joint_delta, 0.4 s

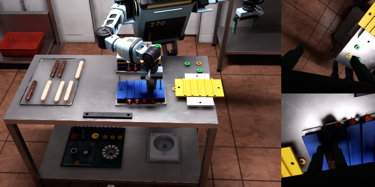R joints 114 32 -86 77 -90 94 57, 592 -211 112, -2 0 -100, -21 -98 1, 23. L joints 140 60 -88 102 108 -110 50, 453 343 291, 1 0 -100, 7 -100 0, 110. Torso joints 427. Base. Camera 1788 -500 1228, -71 14 -69, 22 98 -3

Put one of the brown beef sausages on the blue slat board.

R495499498499493492500498 B500500500
